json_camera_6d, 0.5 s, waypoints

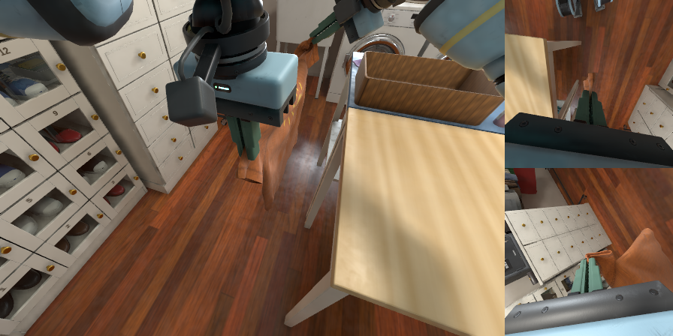R 149 -304 467, -50 4 87, 46 86 23, 3. L -5 -27 281, 11 60 79, -89 -29 34, 3. Base. Camera 1171, 0 -67 -75
{"right": {"position": [0.149, -0.304, 0.467], "rotation": [0.734, -0.512, 0.445, 0.459, 0.858, 0.230], "gripper": 0.003}, "left": {"position": [-0.005, -0.027, 0.281], "rotation": [-0.436, 0.743, -0.507, -0.893, -0.289, 0.344], "gripper": 0.003}, "base": [0.000, 0.000, 0.000]}

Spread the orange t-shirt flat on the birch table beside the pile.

{"right": {"position": [0.155, -0.287, 0.501], "rotation": [0.716, -0.528, 0.457, 0.474, 0.848, 0.236], "gripper": 0.000}, "left": {"position": [0.022, -0.026, 0.282], "rotation": [-0.353, 0.713, -0.606, -0.935, -0.249, 0.252], "gripper": 0.002}, "base": [0.000, 0.000, 0.000]}
